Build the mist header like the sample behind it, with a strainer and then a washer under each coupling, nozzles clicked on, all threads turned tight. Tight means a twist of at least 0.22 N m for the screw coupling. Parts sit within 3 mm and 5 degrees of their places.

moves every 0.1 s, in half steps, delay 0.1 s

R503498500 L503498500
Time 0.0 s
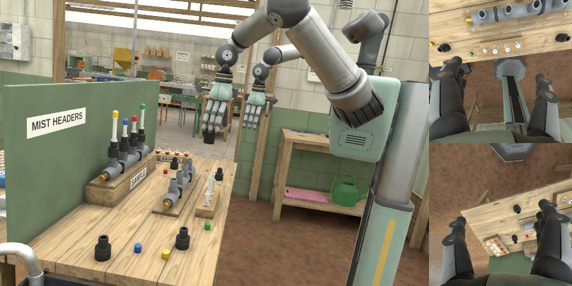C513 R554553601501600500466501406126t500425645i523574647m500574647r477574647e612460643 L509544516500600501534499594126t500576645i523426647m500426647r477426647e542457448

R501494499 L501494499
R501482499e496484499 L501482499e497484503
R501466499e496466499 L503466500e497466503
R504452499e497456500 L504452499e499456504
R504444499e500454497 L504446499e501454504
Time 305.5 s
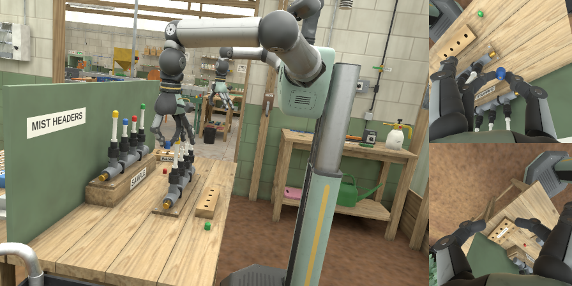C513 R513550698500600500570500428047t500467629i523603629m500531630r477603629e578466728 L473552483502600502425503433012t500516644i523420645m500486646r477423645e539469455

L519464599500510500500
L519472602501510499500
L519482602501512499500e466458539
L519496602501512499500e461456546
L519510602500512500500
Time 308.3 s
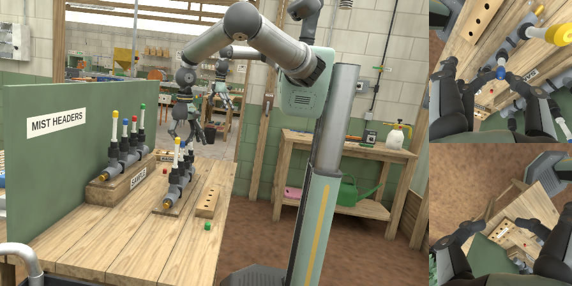C513 R513550698500600500570500428047t500467629i523603629m500531630r477603629e578466728 L479566530504600503413504450012t500516644i523420645m500486646r477423645e517465474

hold
hold
L503508497
L504512496
L506514494
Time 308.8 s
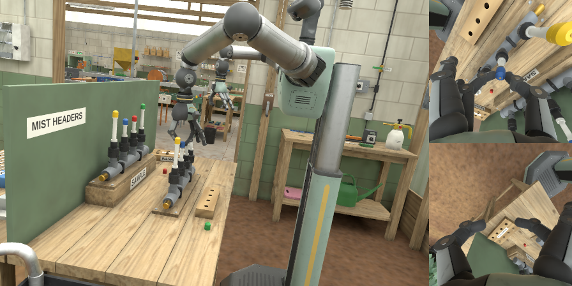C513 R513550699500600500570500428047t500467629i523603629m500531630r477603629e578466728 L479567530503600503413504450012t500515644i523420645m500486646r477423645e517465474

L506516494
hold
hold
hold
L503514494t500472485i500501500m500541474
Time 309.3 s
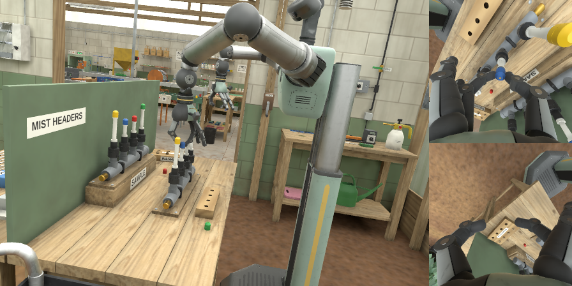C513 R513550699500600500570500428047t500467629i523603629m500531630r477603629e578466728 L479567530503600503413504450012t500515644i523420645m500486646r477423645e517465474

L504516493t500471484m500542472
Lt500471483i500501500m500543471
L506516494t500472484i500501500m500543470
hold
hold
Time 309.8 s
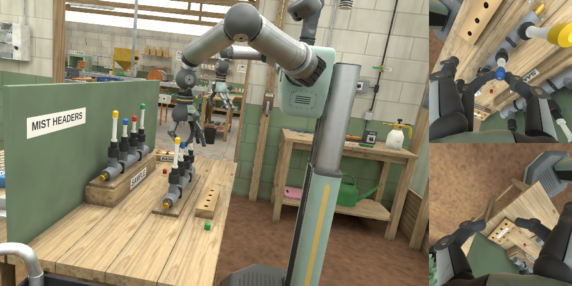C513 R513550699500600500570500428047t500467629i523603629m500531630r477603629e578466728 L479567530503600503413504450011t500514643i523422645m500486646r477423645e517465474

L506508494499498499500t500479490m500535480
L506502494t500492497m500514495
L506500494500496497500t500501500m500501500
Lm500501500
L504500496500496500500t500501500m500500499
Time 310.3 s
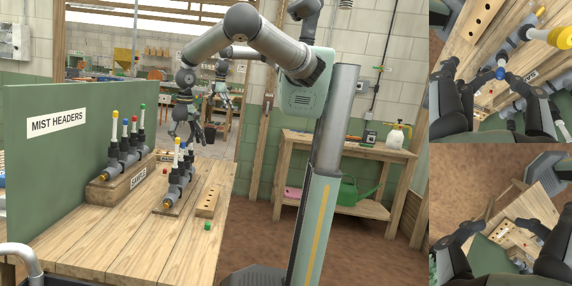C513 R513550698500600500570500428047t500467629i523603629m500531630r477603629e578466728 L479567530504600503415505448015t500516643i523422645m500483646r477423645e517465474

L503504497
L503522500499502504500t500503500i500498499m500498500r500498499
L501544501497504506500t500508500i500491495m500493500r500491495
L501564501496504504500t500515501i500486492m500487500r500486493
L501570501496504504500t500516501i500482489m500487500r500482490e479548510
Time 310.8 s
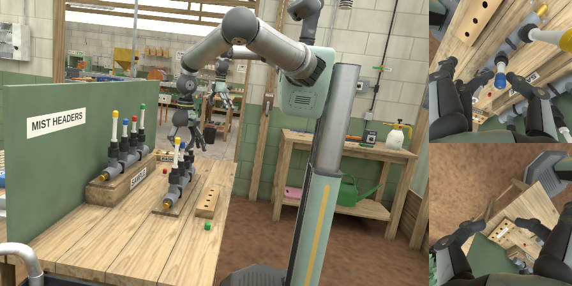C513 R513550698500600500570500428047t500467629i523603629m500531630r477603629e578466728 L479576530502600500414502449028t500523644i523415641m500477646r477416641e515469476

L503564500t500514501i500485491m500489500r500487492
L503554497501500501500t500508501i500489492r500489492
L501538499i500494495
L501522499r500495496e497524500
L503516500i500498498e499528499
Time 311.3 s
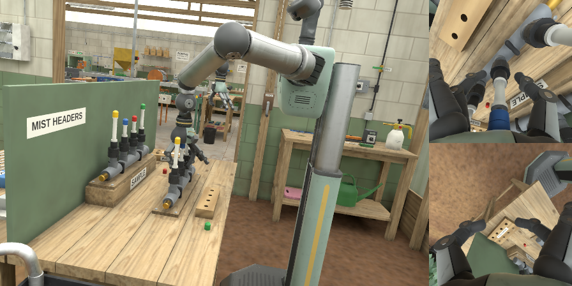C513 R513550698500600500570500428047t500467629i523603629m500531630r477603629e578466728 L479588530500600500413500450051t500535645i523399630m500467646r477399631e512479476

L504520499e497524500
L504526499r500499499e493518507
L503532497e493518507
hold
hold
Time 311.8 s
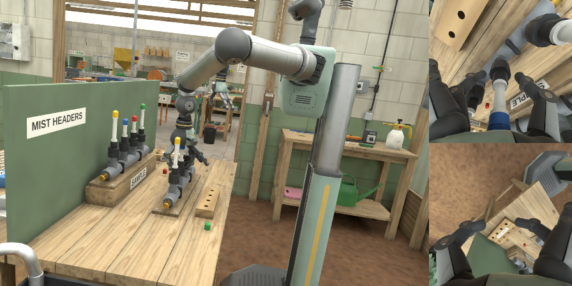C513 R513550699500600500570500428047t500467629i523603629m500531630r477603629e577466728 L479590530499600501413500450051t500535645i523398629m500467646r477399630e513481476

hold
Lr500498498
L507518496
L507496496
L504464496
L503424497
L504394499
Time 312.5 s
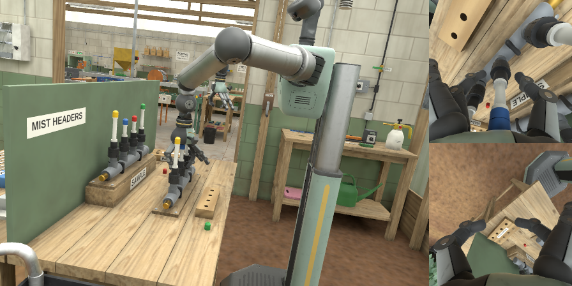C513 R512550698501600500570500428047t500467629i523603629m500531630r477603629e578466728 L479585530500600500413501450051t500536645i523398629m500467646r477399631e514478474

L504390499e517444492
L506400497e516440499
L518426496e518448496
L537456492499498499500e521470487
L565486478499496499500e533496468
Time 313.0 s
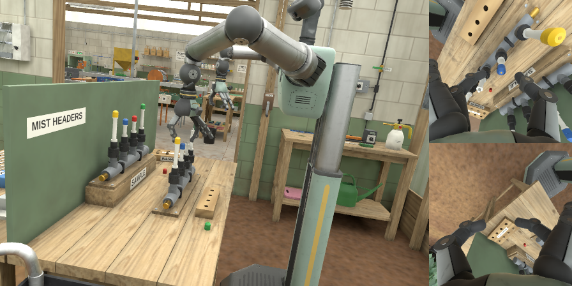C513 R513550699500600500570500428047t500467629i523603629m500531630r477603629e578466728 L482560530500600500414500450051t500536645i523398629m500467646r477399631e520465471

L589510465500494500500e546518449
L594528453501496499500e554532444
L587540443501496499500
L574550436501496499500
L560556430501496499500
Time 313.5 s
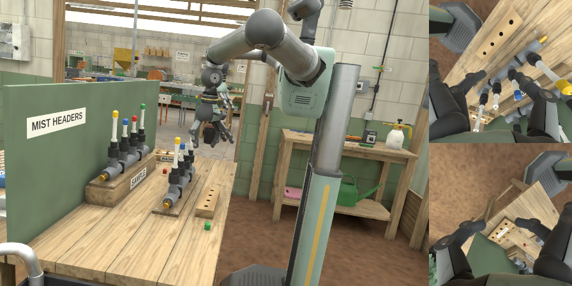C513 R513550698500600500570500428047t500467629i523603629m500531630r477603629e578466728 L504566519501600501416501446051t500536645i523398629m500467646r477399631e538475455

L546560424500496497500
L533562420499496499500
L521564415500496500500
L512566412501496499500
L499564414500496500500
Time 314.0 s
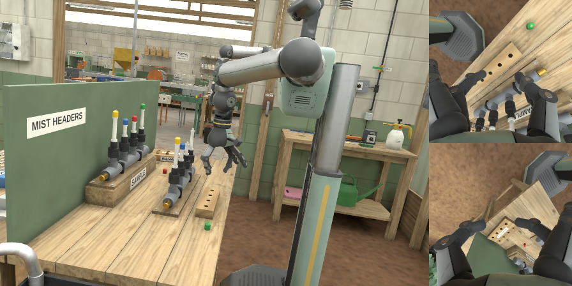C513 R513550698500600500570500428047t500467629i523603629m500531630r477603629e578466728 L514584497502600502418503443051t500536645i523398629m500467646r477399631e560489444

L491564414500496500500
L484564418500496500500
L482566422500496500500
L488556442
L493544462500498500500
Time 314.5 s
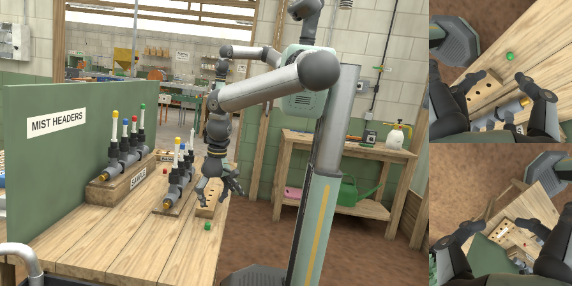C513 R513550698500600500570500428047t500467629i523603629m500531630r477603629e577466728 L511602474503600502420504440051t500536645i523398629m500467646r477399631e564492444

L497522483
L501506496
hold
hold
hold
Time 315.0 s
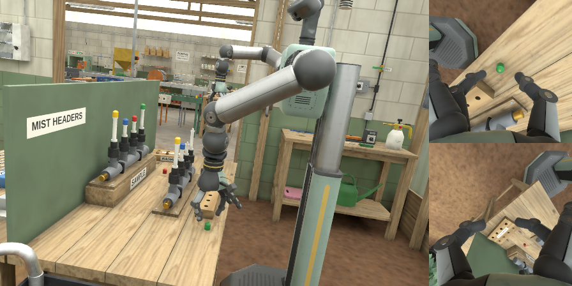C513 R513550698500600500570500428047t500467629i523603629m500531630r477603629e578466728 L510606470504600502420504440051t500536645i523398629m500467646r477399631e563492444

hold
L500498503
hold
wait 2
L503500503t500496500m500503501r500498498
L504504507t500493500m500506501
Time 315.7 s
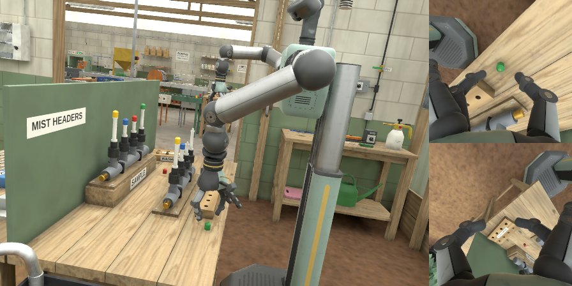C513 R513550698500600500570500428047t500467629i523603629m500531630r477603629e578466728 L510606471503600502420504440051t500535645i523398629m500467646r477399631e562492444

L503520506499498501500t500490500m500510500
L503538503500498503500t500496499m500506499r500498498
L503538500t500485496i500503503m500522493r500501500
L503528500t500498500i500499500m500502500r500498498
L501512501t500496500i500499500m500504500
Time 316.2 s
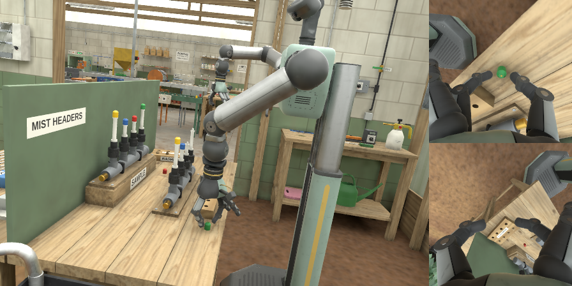C513 R513550698500600500570500428047t500467629i523603629m500531630r477603629e578466728 L510614471502600502421503439021t500523643i523398630m500484643r477402633e558492445

Lt500502502m500493503r500497498
Lt500501501r500497498
Lr500496496
Lt500499500m500501500r500498498
L501498499500502500500t500495500m500504500r500498498
L500498497
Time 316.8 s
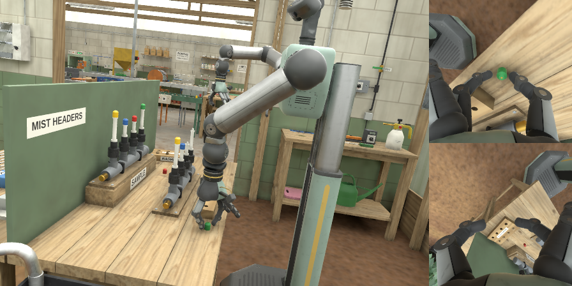C513 R513550698500600500570500428047t500467629i523603629m500531630r477603629e578466728 L510615472502600502421503439028t500524645i523398629m500478646r477400632e557492445

L501498499500502500500t500495500m500504500
L501498501500504500500t500495500m500504500
L501498501500504500500t500495500m500504500
L500500500500504500500t500496500m500504500
Lt500492497i500502502m500512495r500499499
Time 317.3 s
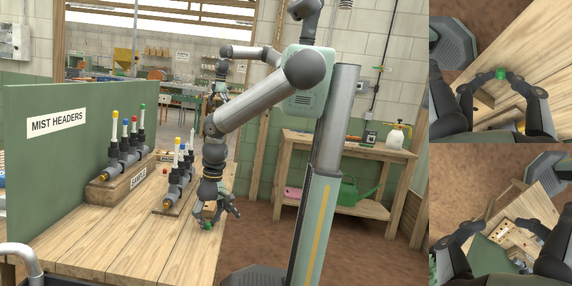C513 R513550698500600500570500428047t500467629i523603629m500531630r477603629e578466728 L510615471503600502419503442017t500518645i523397629m500483647r477400632e557492445

L503494500500502500500t500484492i500505504m500526487r500501501e508504500
L503472503500504500500t500477488i500506505m500535479r500505504
L501444507500506500500i500506505m500534481r500506505
L494420525499506501500t500478489i500506505m500534481r500507505
L491410542500508500500i500506505r500506504
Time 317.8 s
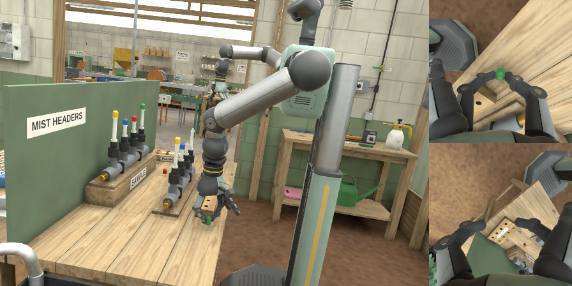C513 R513550698500600500570500428047t500467629i523603629m500531630r477603629e578466728 L510607473502600502417503445012t500515644i523403634m500485645r477405636e563492444

L490412558500508500500i500507505r500505503
L487416569499508499500r500505503
L484426578499508499500r500506504
L482434582500508500500i500502501r500506504
L482440585500508500500i500503501
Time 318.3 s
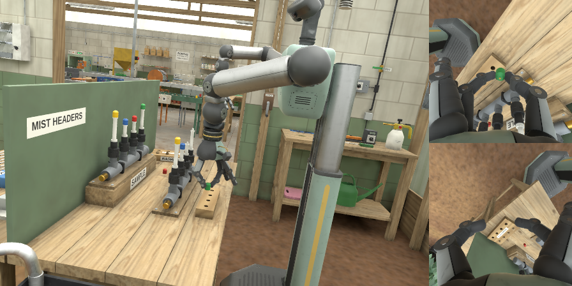C513 R513550698500600500570500428047t500467629i523603629m500531630r477603629e577466728 L505584491502600502413503451012t500515644i523411640m500485645r477414641e554488446

L484442586501508499500i500503502r500501500
L482446590501508499500i500504502r500499499
L481448592500508500500i500505503r500499499e412450553
L481454592500508500500i500502501r500502501e413434563
L481454595500508500500i500502501e419428569
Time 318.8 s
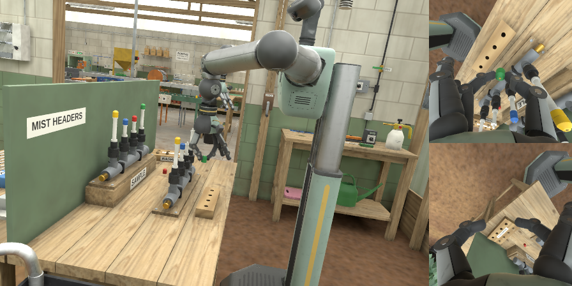C513 R513550698500600500570500428047t500467629i523603629m500531630r477603629e578466728 L500569515502600501409503458012t500515644i523417643m500485645r477416642e533477457

L481458597501506499500e423434579
L481460595501506499500e433446577
L479462596500508500500e437456581
L479464599500508500500i500502501r500502500e444448591
L478466597500508500500e451450596
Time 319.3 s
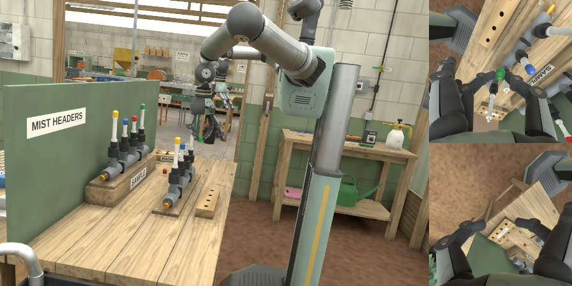C513 R513550698500600500570500428047t500467629i523603629m500531630r477603629e578466728 L493559542503600501407503464012t500515644i523418644m500485645r477418644e515461480

L479468599501508501500e457464593
L479474599503508500500r500502501e462476593
L479480593501510499500e467486589
L484488578501508501500
L490496558501506501500
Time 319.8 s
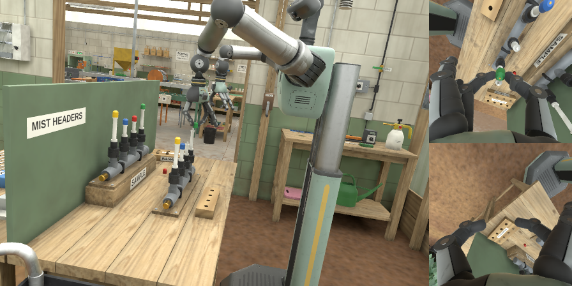C513 R513550699500600500570500428047t500467629i523603629m500531630r477603629e578466728 L487552569503600501404503472012t500515644i523420644m500486645r477422645e505454504

L495498530
L500498506
hold
hold
L501500496500502500500
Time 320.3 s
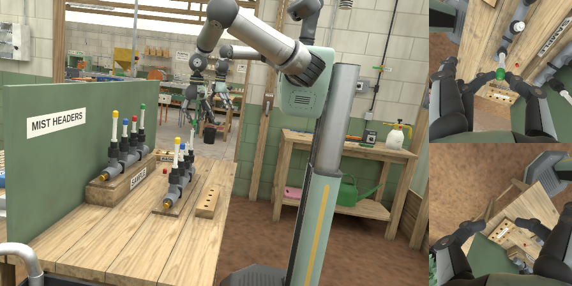C513 R513550698500600500570500428047t500467629i523603629m500531630r477603629e578466728 L486551575503600501404503474012t500515644i523420644m500486645r477422645e504454508

L501500499
L500504500501500499500
L499514499
L499520496503500497500
L499516496
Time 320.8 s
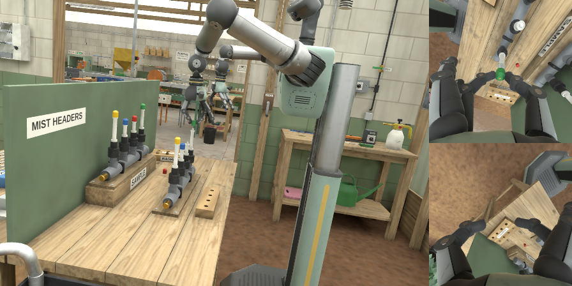C513 R513550699500600500570500428047t500467629i523603629m500531630r477603629e578466728 L485554575504600501403504474012t500515644i523420644m500486645r477422645e503456507

L500510497
L501510499
L504508499
L503508497
hold
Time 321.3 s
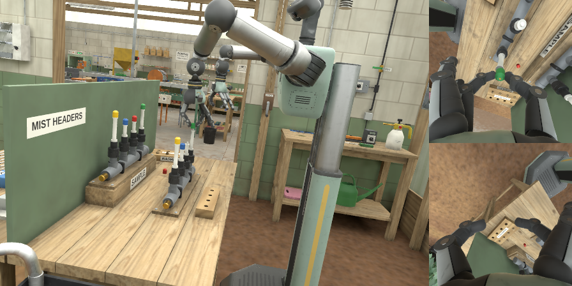C513 R513550699500600500570500428047t500467629i523603629m500531630r477603629e578466728 L485556575504600502403505474012t500515644i523420644m500485645r477422645e502457507

hold
hold
L504508496
L504506496499500501500
L504502496499500504500
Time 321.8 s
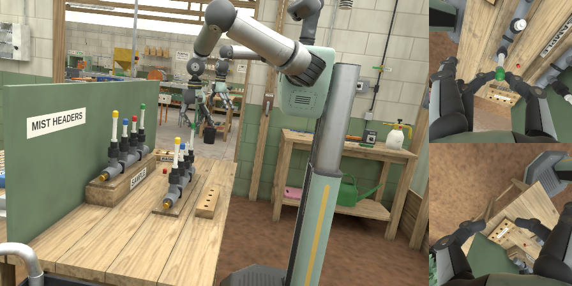C513 R513550699500600500570500428047t500467629i523603629m500531630r477603629e578466728 L485556575504600502403505474012t500515644i523420644m500485645r477422645e502457507

L503500497500500506500
L503496497
L503498497
L503502497
L503506497
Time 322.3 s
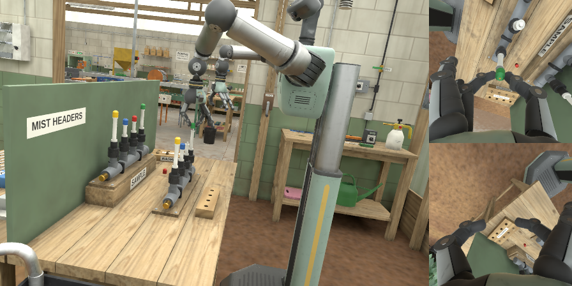C513 R513550699500600500570500428047t500467629i523603629m500531630r477603629e578466728 L485555575502600502403502474012t500515644i523420644m500485645r477422645e503457507

L503510497
L503510497
L503510497
hold
hold
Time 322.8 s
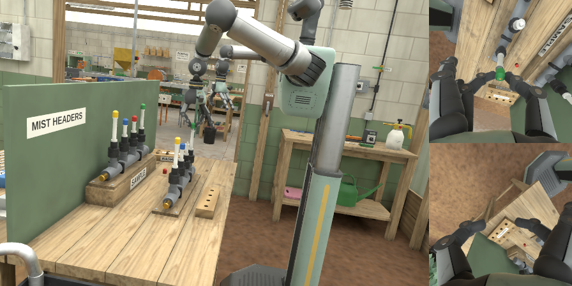C513 R513550699500600500570500428047t500467629i523603629m500531630r477603629e578466728 L485556575502600502403502474012t500515644i523420644m500486645r477422645e502457507

L504506496500500500500
L504502496501500501500
L503500497
L501494499
L503498497
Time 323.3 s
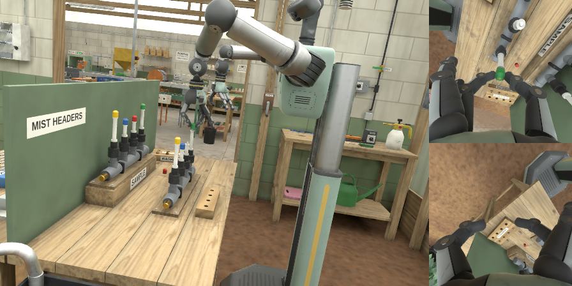C513 R513550699500600500570500428047t500467629i523603629m500531630r477603629e578466728 L485555575501600503403502474012t500515644i523420644m500485645r477422645e503457507

L504504499
L503508497
L501510499
hold
hold
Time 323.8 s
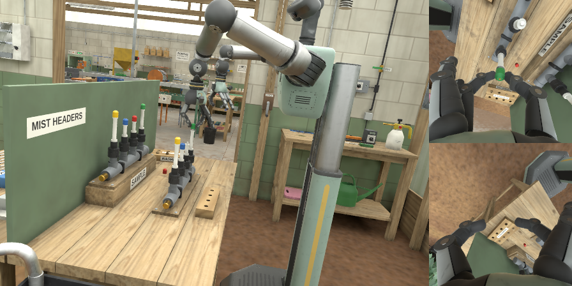C513 R513550699500600500570500428047t500467629i523603629m500531630r477603629e578466728 L485556575501600503403502474012t500515643i523420644m500485645r477422645e502458507

L501506496
hold
hold
hold
L501508496
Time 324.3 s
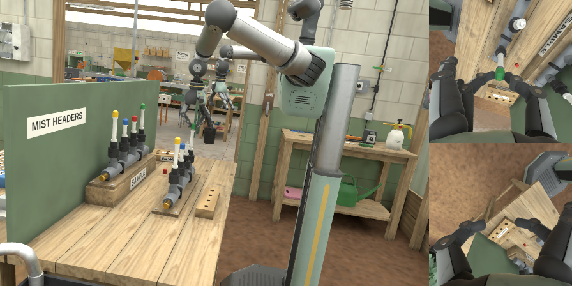C513 R513550699500600500570500428047t500467629i523603629m500531630r477603629e578466728 L485556575501600503403502474012t500514643i523420644m500485646r477422645e502458507

L503512494t500480490m500535479
L503514494
L503514494
L504514496
hold
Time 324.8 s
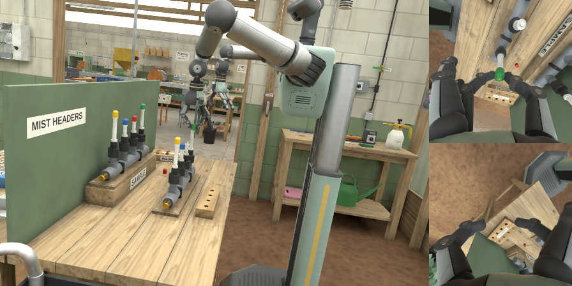C513 R513550699500600500570500428047t500467629i523603629m500531630r477603629e578466728 L485558575501600503403502474012t500514643i523420644m500485646r477422645e502459506

hold
hold
L503502497t500485494m500528486
L503500497500498500500t500495498m500510496e500498500
L501500499500496500500t500501500m500500501e500496503
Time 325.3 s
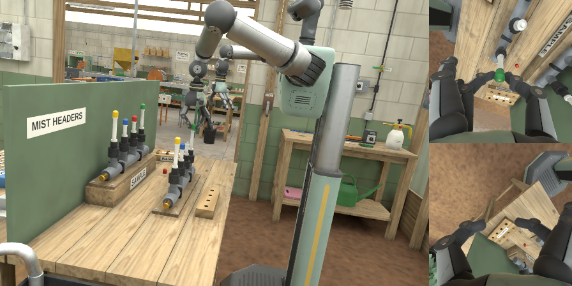C513 R513550699500600500570500428047t500467629i523603629m500531630r477603629e578466728 L485558575501600503404502474013t500515643i523420644m500485646r477422645e502458506

L501500499500496500500m500499500e500498503
L503500497500496500500
L503504497t500501500m500500499
L501522499499502501500t500503500m500498500
L503544500496504501500t500508501i500493496m500493500r500492496
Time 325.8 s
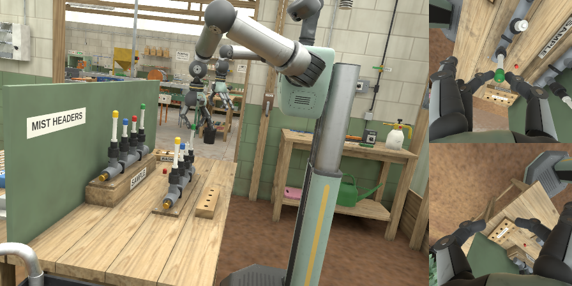C513 R513550699500600500570500428047t500467629i523603629m500531630r477603629e578466728 L485560575501600502404501472017t500517643i523420644m500482646r477422645e502459507

L503562500496504501500t500514501i500487492m500489500r500486492
L501570501499504501500t500515501i500486492m500488500r500486492
L501564499t500513501i500487491m500489500r500487491
L501550496i500489492r500489492e490528513
L503534497r500491493
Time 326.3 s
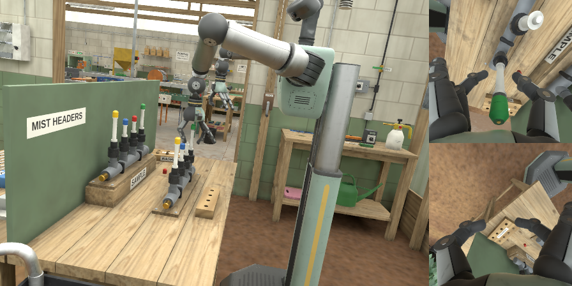C513 R513550699500600500570500428047t500467629i523603629m500531630r477603629e578466728 L485576575500600500403500474048t500533645i523402634m500468646r477405634e498468512

L504522499i500495496
L501516499r500496497
L503522497t500501500i500498498
L504528496
L504532496
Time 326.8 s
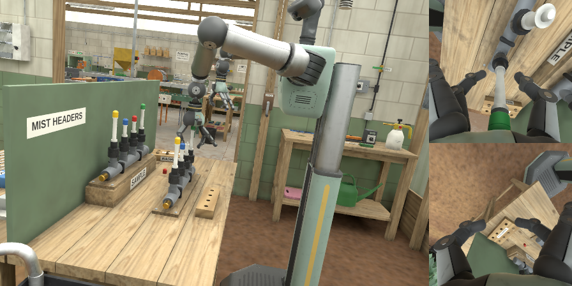C513 R513550699500600500570500428047t500467629i523603629m500531630r477603629e578466728 L485580576499600500403500474051t500535645i523398630m500466646r477397629e497471513

hold
hold
hold
L503498494
L504470493
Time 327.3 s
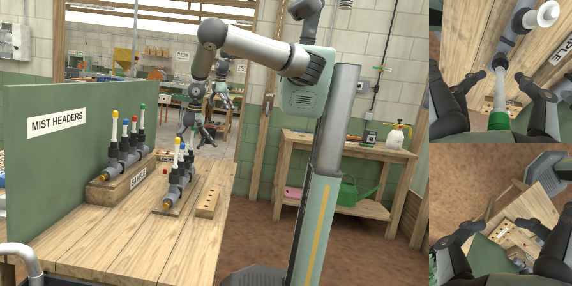C513 R513550699500600500570500428047t500467629i523603629m500531630r477603629e577466728 L485579575500600500403500475051t500535645i523397629m500466646r477397629e497470512

L503432497
L503400497e518440490
L506394497e523434492
L503402497499496501500
L496434504499482499500
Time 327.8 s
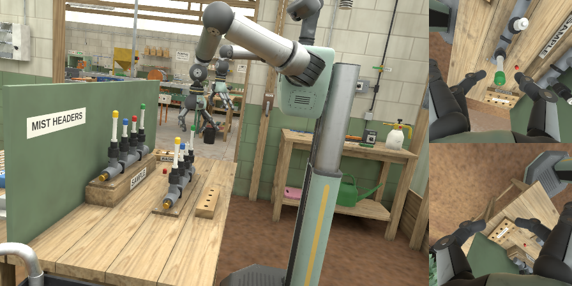C513 R513550699500600500570500428047t500467629i523603629m500531630r477603629e578466728 L485556575499600500404499473051t500535645i523397629m500466646r477397629e502456509

L484468515500464497500
L470512532500446497500
L457544545501434499500
L451564550501430499500
L451574548500430500500e475560563
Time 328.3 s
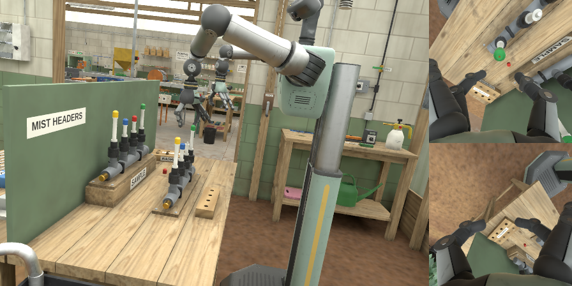C513 R513550699500600500570500428047t500467629i523603629m500531630r477603629e578466728 L476561585502600501429502430051t500535645i523397629m500466646r477397629e498463519

L454580542501432501500e480566559
L453584535501432501500e484574549
L455590522503430500500e488578542
L456592510504432501500
L466586491503450503500
